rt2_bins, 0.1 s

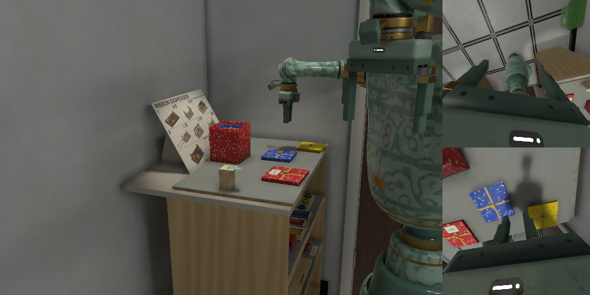R 241 -606 155, 1 -1 -100, -57 -82 0, 28. L 378 379 368, 1 0 -100, 50 -86 0, 110. Base. Camera 700 948 502, -11 -95 -28, -99 12 -3

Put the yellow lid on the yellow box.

0 111 125 119 129 128 127 190 128 128 128 128 128 128 0 128 128 128
